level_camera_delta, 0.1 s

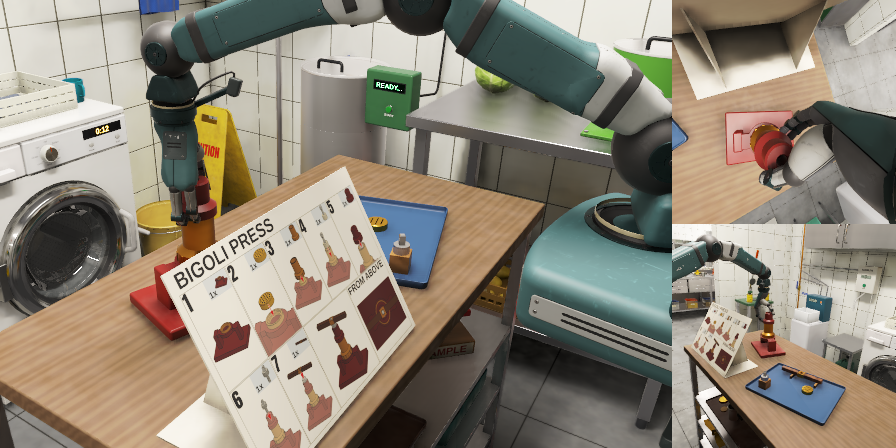R -213 410 930, 2 80 60, -5 60 -80, 65, tips 16 7 124, 21 86 125, 4 87 125. Base. Camera 617, 1 44 90, 100 -3 0

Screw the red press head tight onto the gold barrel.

R495501502499559503485t500513499i499492500m500493499 B500500500
